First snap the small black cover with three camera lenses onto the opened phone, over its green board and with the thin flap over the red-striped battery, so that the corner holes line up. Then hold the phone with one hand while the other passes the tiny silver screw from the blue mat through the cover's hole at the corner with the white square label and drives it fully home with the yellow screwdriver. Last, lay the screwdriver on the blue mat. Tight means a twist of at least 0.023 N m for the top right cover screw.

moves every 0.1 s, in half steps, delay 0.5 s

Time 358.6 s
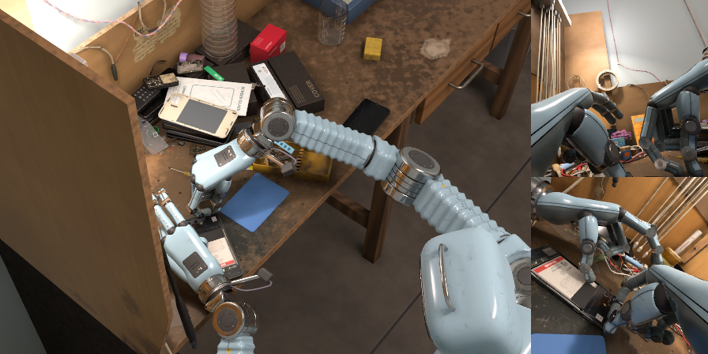C552 R469841496500600500407500462000t523574627i525593626m505562578r490558573l479558567e570819499 L456831480485559579562568461108t515470626i525345628m506345627r491437572l479439562e491862360

hold
hold
hold
hold
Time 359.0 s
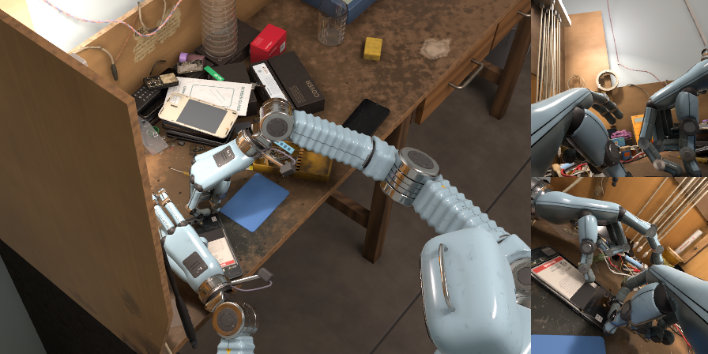C552 R468841496500600500407500462000t523574627i525593626m505562578r490558573l479558567e570819498 L456831480485559579562568461108t515470626i525345628m506345627r491437572l479439562e491862360

hold
hold
R500498498
hold
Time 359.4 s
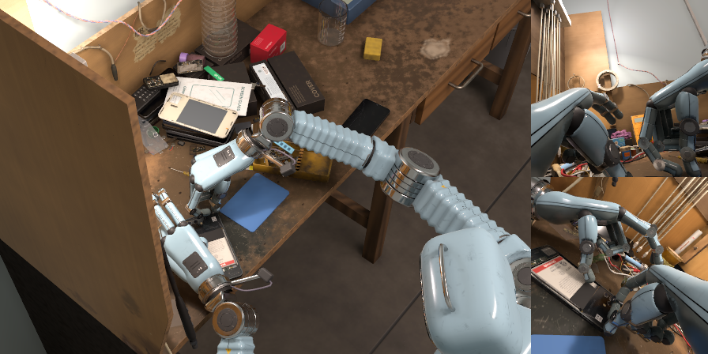C552 R468841496500600500407500462000t522574627i525593626m505562578r490558573l479558567e570819498 L456831480485559579562568461108t515470626i525345628m506345627r491437572l479439562e491862360

hold
R500500500
hold
hold
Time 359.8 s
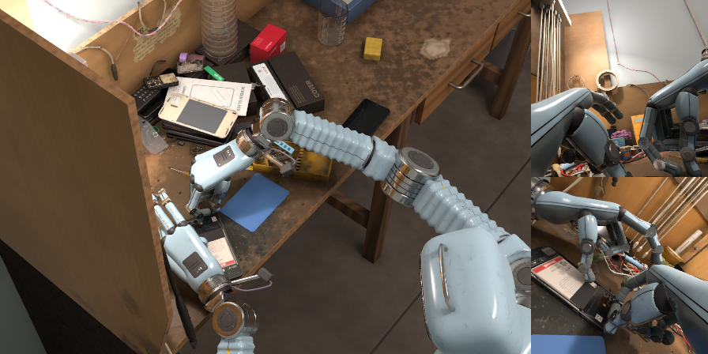C552 R468841496500600500407500462000t522574627i525593626m505562578r490558573l479558567e570819498 L456831480485559579562568461108t515470626i525345628m506345627r491437572l479439562e491862360

hold
R500500498
hold
R498500498
